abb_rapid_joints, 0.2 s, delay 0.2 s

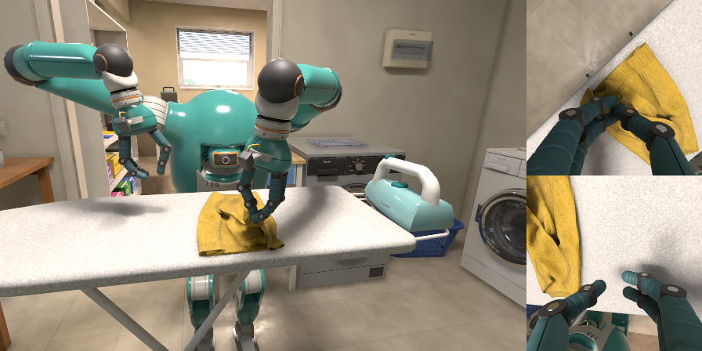R joints 148 89 -102 119 -57 76 -31, 428 -196 986, 1 23 -97, -6 -97 -23, 20, tips 0 -19 145, 12 18 146, -12 18 146. L joints 133 32 -95 47 -57 90 -93, 615 12 948, -11 -12 -99, -70 -70 16, 0, tips 0 6 146, 12 -5 147, -12 -1 147. Torso joints 369. Camera 1114 -94 1165, -94 22 -28, 22 98 2
T_ROB_R: MoveAbsJ [147.7,89.0,-102.0,119.4,-57.3,76.3,-30.9], vmax, fine, tool0;
T_ROB_R: g_MoveTo 20.2;
T_ROB_R: Set_thumb [0.0,-19.2,145.1];
T_ROB_R: Set_index [11.5,17.8,146.4];
T_ROB_R: Set_middle [-11.5,18.4,146.3];
T_ROB_L: MoveAbsJ [133.4,31.9,-94.8,47.2,-56.8,90.2,-92.9], vmax, fine, tool0;
T_ROB_L: g_MoveTo 0.0;
T_ROB_L: Set_thumb [0.0,6.4,145.8];
T_ROB_L: Set_index [11.5,-4.5,147.3];
T_ROB_L: Set_middle [-11.5,-0.9,147.0];
Set_torso [369.0];

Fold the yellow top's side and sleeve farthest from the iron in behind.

T_ROB_R: g_MoveTo 20.3;
T_ROB_R: Set_thumb [0.0,-20.0,145.0];
T_ROB_R: Set_index [11.5,17.7,146.4];
T_ROB_R: Set_middle [-11.5,19.2,146.7];
T_ROB_L: MoveAbsJ [134.5,31.8,-95.8,47.3,-55.1,90.2,-76.2], vmax, fine, tool0;
T_ROB_L: Set_thumb [0.0,-21.2,128.0];
T_ROB_L: Set_index [11.5,18.3,134.5];
T_ROB_L: Set_middle [-11.5,20.7,134.4];
